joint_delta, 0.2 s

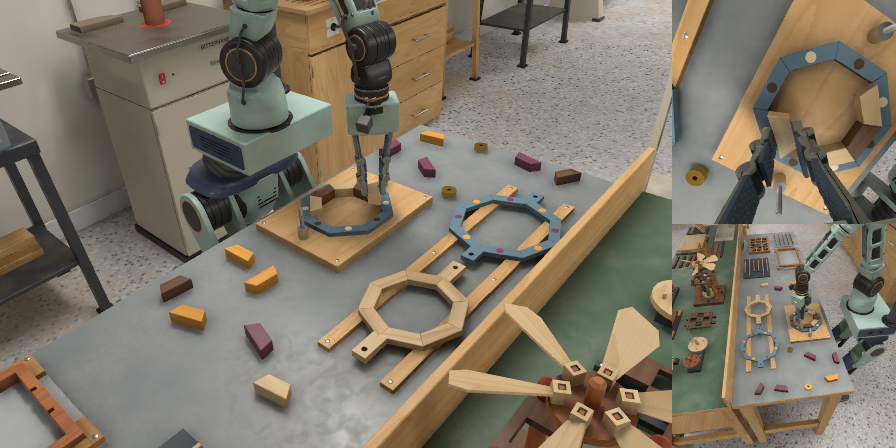R joints -25 12 -26 134 8 36 37, 362 5 77, 0 -1 -100, -69 -72 0, 23. Torso joints 359. Base. Camera 1014 -745 662, -59 58 -56, 73 69 -5

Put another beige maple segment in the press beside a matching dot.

R507518508507515476488489 B500500500
